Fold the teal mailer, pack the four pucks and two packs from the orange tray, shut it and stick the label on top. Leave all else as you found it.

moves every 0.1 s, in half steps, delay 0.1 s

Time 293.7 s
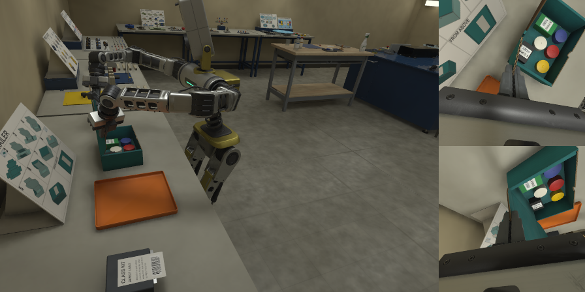C530 R368630551498586450600501497002e390590648 L400630481460586531562501579002e495578457

R523500494501566498500 L511500523501436498500
R523500489501564498500 L508500524501436498500e501438525
R522500488501564498500 L505500525501436498500
R521500486501564498500 L503500526501436498500
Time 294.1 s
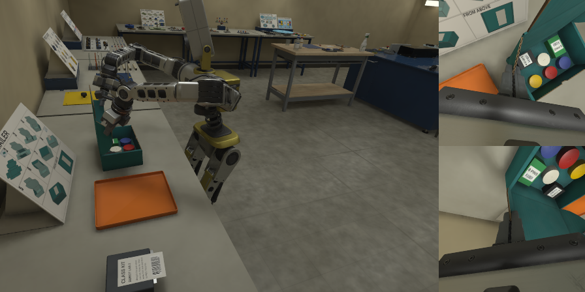C530 R373630550474586456587500450002e390585645 L402630486450586509518500598002e497565461

R518500482501564498500 L501502525502436496500e464462536
R514500480500560500500 L497502523501440498500e458474535
R512500481500556500500 L494502521501444498500
R509500482500548500500 L493502519501450498500
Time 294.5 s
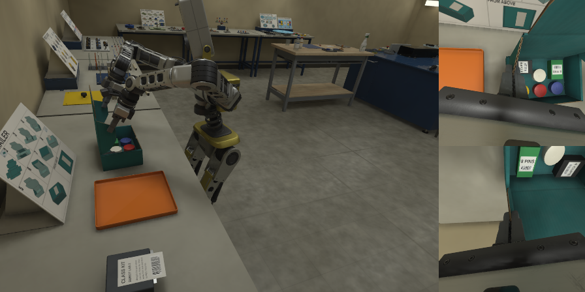C530 R377630546457586473554500416002e387580631 L402630491451586485472500596002e488557470

R507500486500540500528 L493502514501458498528
R505500491500524500500 L495502509501476498500
hold
hold
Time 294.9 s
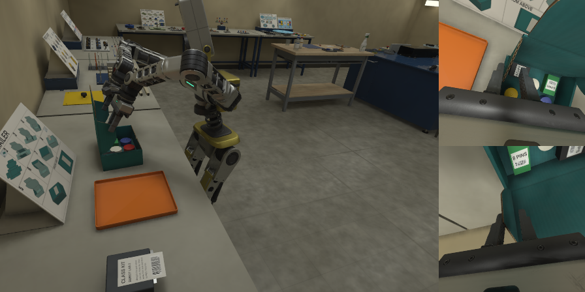C530 R378630544452586484532500405030e386579623 L401630494457586474448500586030e483555475

R502496501500496500500 L502496501501504498500
R505484512500480500500 L513482497500520500500
R510466525500462500500e510492559 L523464494500538500500
R511448539500448500500 L535440489500552500500
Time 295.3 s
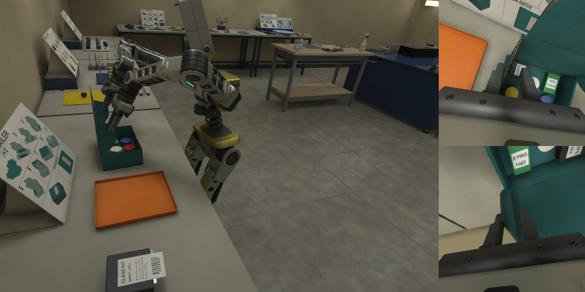C530 R378628546454586479542500409030e387578630 L403628493455587479458500591030e489556471

R509440549497444496540 L536426487498560499530
R503456542488464476540 L519434498486560488500
R494478529479490453540 L495448513472556479500
R488492523473502444535 L481454524465552476500
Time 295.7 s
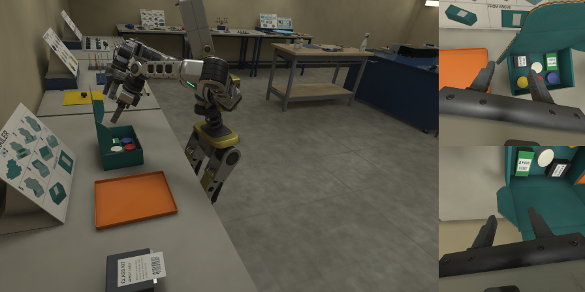C530 R380617554473588461567488427070e392582649 L408613492454588493499508600060e497556467

R490492524472504441500 L480450526465552476500
R492490525472504441500 L482450527464552477500e452472550
R489490526471504443500 L475456528466552478500e449476552
R489490526471504443500 L460462534470554480500e442488552
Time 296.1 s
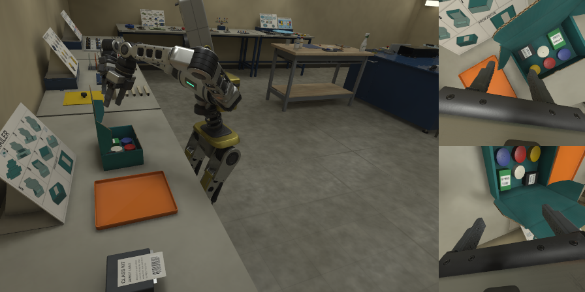C530 R378615560511581443550446432105e396591658 L404603498465593485540529587060e487551477

R490490524473504446500 L446470540477558484500e437500549
R495494513484502465500 L436482542483556489500
L434492538487552491500
R501500498 L443500532490544493500
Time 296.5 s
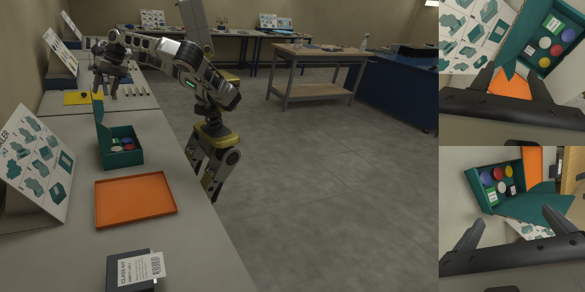C530 R376613564532564430527423442105e397594661 L392597507469594483574535557060e473553487

R500500500 L456502525493532496500
L476500512496518498500
hold
hold
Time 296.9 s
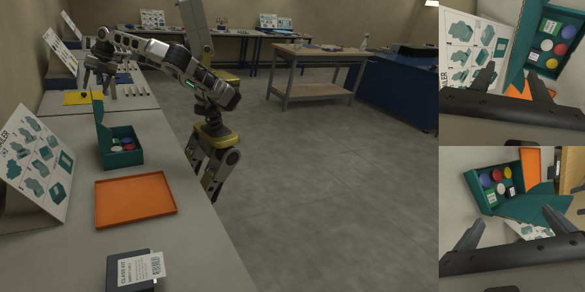C530 R376613564532564431527423442105e397594661 L384597511470594486586534539060e467555492

hold
hold
L500500500
R502500501
hold
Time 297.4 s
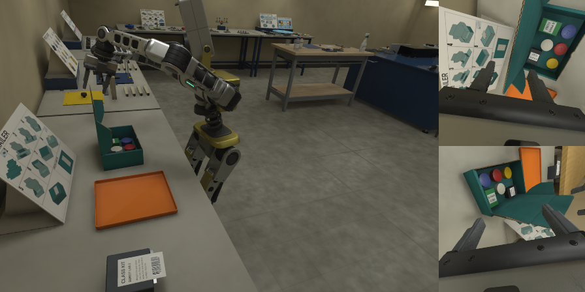C530 R376613564532565431527424442105e397594661 L384597511469594486585534539060e467555491

hold
hold
L496530498488494496500
L493558496476490490500
R500502500 L491562500475490487500
